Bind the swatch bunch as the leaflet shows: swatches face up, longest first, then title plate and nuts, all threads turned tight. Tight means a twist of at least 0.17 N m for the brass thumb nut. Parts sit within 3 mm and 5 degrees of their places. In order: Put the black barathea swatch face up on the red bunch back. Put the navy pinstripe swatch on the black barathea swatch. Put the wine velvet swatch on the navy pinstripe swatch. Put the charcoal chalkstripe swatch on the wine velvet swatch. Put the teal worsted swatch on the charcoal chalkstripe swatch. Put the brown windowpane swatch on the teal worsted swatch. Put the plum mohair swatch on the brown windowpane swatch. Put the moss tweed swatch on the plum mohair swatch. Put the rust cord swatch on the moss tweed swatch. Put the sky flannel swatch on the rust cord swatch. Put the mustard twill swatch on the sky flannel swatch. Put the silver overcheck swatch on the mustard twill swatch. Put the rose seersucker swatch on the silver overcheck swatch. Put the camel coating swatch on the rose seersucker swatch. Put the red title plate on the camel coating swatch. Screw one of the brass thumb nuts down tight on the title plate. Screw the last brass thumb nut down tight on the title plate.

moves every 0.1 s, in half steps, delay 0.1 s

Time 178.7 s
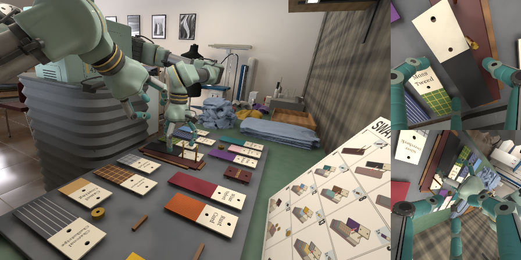C520 R475528370534564568529423558044t500470647i526515647m474515646e403526300 L491570404500600500469500405092t500554646i547473647m453473647e522507467

hold
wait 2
L498500504500502500500
L498504504500504500500
L498510506500506500500
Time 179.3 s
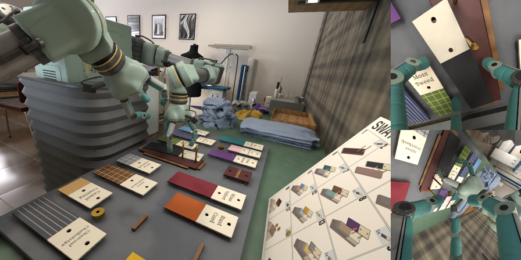C520 R475528370534564568529423558044t500470647i526515647m474515646e403526300 L491570404500600500468500405092t500554646i547473647m453473647e522508467

L500516506500506500500
L500516504
L500514502
L498508502
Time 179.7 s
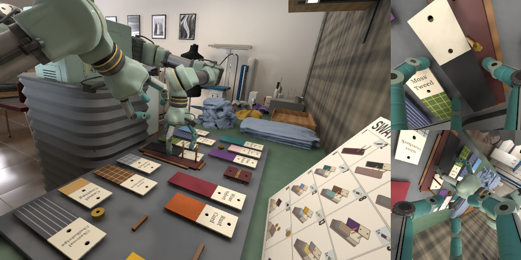C520 R475528370534564568529423558044t500470647i526515647m474515646e403526300 L491573405500600500465500406092t500554646i547473647m453473647e522509467

hold
hold
hold
Lt500492500i493504500m507504500
Lt500488500i490506500m510505500
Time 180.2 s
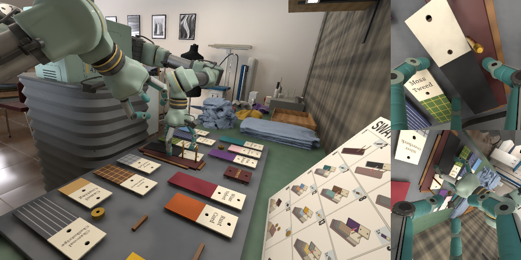C520 R475528370534564568529423558044t500470647i526515647m474515646e403526300 L491574405500600500465500406090t500553647i546473647m454474647e522510467

Lt500488500i490506500m510505500
Lt500488500i490506500m510506500
Lt500488500i489506500m511506500
Lt500492500i493505500m504502500
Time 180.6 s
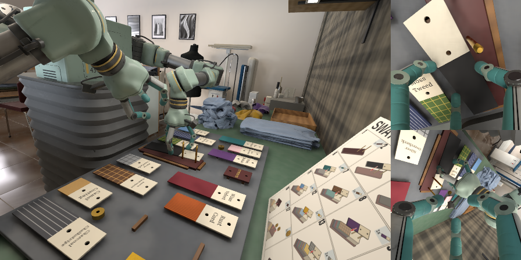C520 R475528370534564568529423558044t500470647i526515647m474515646e403526300 L491574405500600500465500406063t500539647i534479647m466479647e522509467

Lt500499499i497502499m503502499
Li498503498m502503498
hold
Lt500498499
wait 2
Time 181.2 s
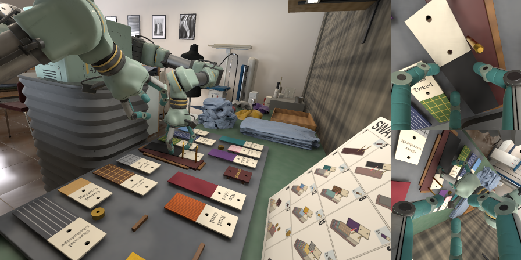C520 R475528370534564568529423558044t500470647i526515647m474515646e403526300 L491574405500600500465500406060t500540646i531480646m469480646e522510467

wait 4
L500494504
L500492504
L500490504
L500488504
L500484504
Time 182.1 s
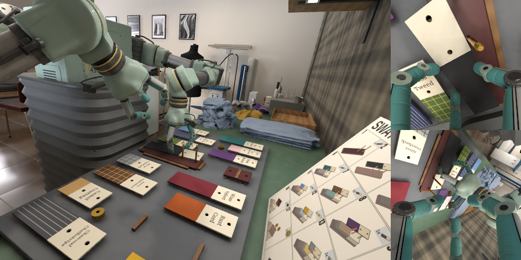C520 R475528370534564568529423558044t500470647i526515647m474515646e403526300 L491573405500600500465500406060t500540646i531480646m469480646e522509468

L500484504
L500486504
hold
hold
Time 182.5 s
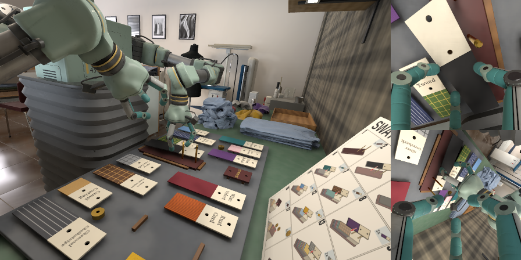C520 R475528370534564568529423558044t500470647i526515647m474515646e403526300 L492570405500600500465500406060t500540646i531480646m469480646e522507468

hold
Rt500503500i498499500m503498500 L498490502
Rt500503499i496498499m503498499 L500480504
Rt500503500i498499500m502499500 L502468506496500502500
Rt500503499i497498499m503498499 L504460508492500504500
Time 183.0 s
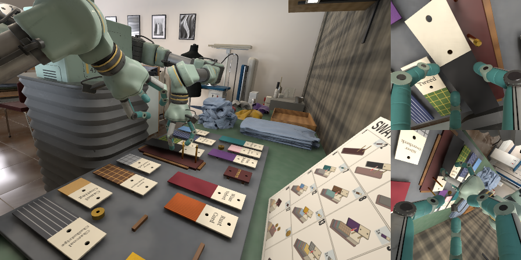C520 R475528370534564568529423558039t500472646i524514646m476514646e403526300 L492569406500600500465500406060t500540646i531480646m469480646e523506469

Rt500504499i495497498m505497499 L506458508486500506500
Rt500501500i498499500m501499500 L506462508482500508500
Rt500499501i502501501m499501501 L508466506480500510500e501514552
L508468506478500512500
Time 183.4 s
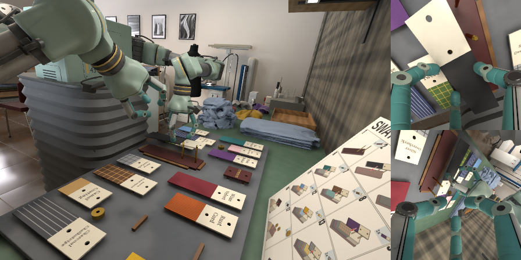C520 R475528370534564568529423558033t500475646i520512646m479512646e403526300 L493562406496600491465491407060t500540646i531480646m469480646e523505477

L510472504478502512500
L514476502476502510500
L516482496476504510500
L518486492474506510500
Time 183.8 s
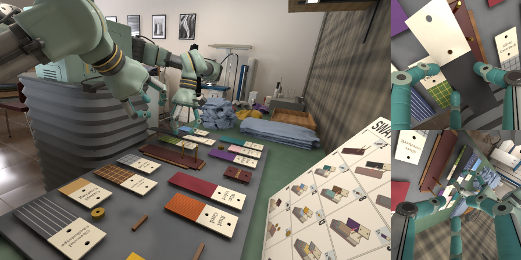C520 R475528370534564568529423558037t500474647i523513647m477513646e403526300 L495557406489597478466475409060t500540646i531480646m469480646e523508487

L520488490474506512500
R498498504 L520488490472504512500
R500504514 L520490490474504510500
R502514528 L520490490472506510500
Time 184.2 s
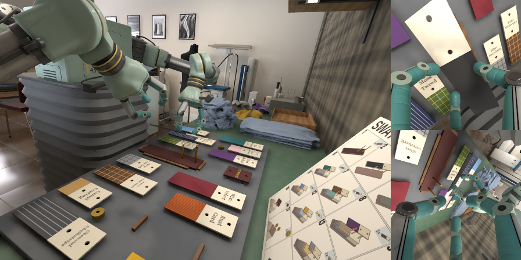C520 R476528370534564568529424558037t500474647i523513647m477513646e403527300 L498555403481591463465458416060t500540646i531480646m469480646e520513495

R505526546 L520490488474506510500
R507536560 L520490490474504510500
R509540570 L516490490476504508500
R509542574 L514492492478504506500
